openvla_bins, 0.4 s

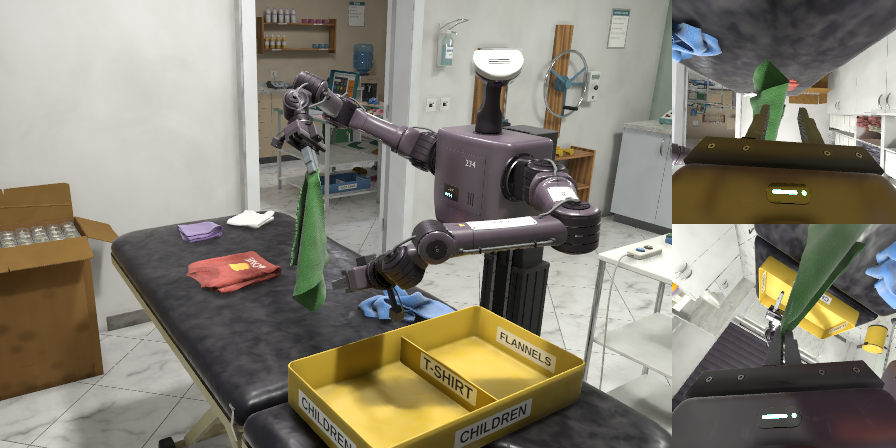R -55 -131 1480, 24 85 -48, 54 29 79, 3. L 22 131 1347, -53 22 82, -82 12 -56, 40. Base. Camera 1576, 2 -95 -31

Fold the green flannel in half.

128 128 128 128 128 128 0 128 128 128 128 128 128 93 128 128 128
